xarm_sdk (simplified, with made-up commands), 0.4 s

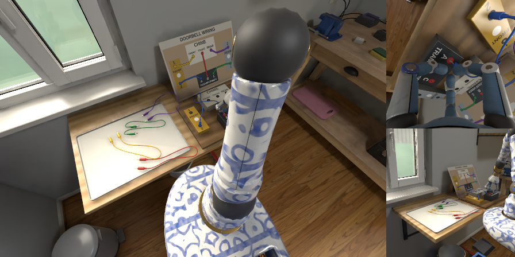R 408 -190 940, 23 7 -97, 92 30 25, 11, tips 0 -15 130, 11 6 129, -11 6 129. Base. Camera 5 126 1539, 51 -19 -84, -35 -94 0
arm.set_servo_cartesian([407.8, -189.9, 939.7, 165.8, 0.1, 108.0])
arm.set_gripper_position(67)
arm.move_thumb(0.0, -15.2, 130.0)
arm.move_index(11.1, 6.4, 129.0)
arm.move_middle(-11.0, 6.4, 129.0)
base.move(0.0, 0.0, 0.0)

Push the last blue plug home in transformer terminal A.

arm.set_servo_cartesian([412.0, -190.3, 932.2, 177.9, 0.1, 107.2])
arm.set_gripper_position(123)
arm.move_thumb(0.0, -18.2, 133.0)
arm.move_index(16.1, 9.4, 133.0)
arm.move_middle(-16.0, 9.4, 133.0)
base.move(-0.1, 0.1, 0.0)
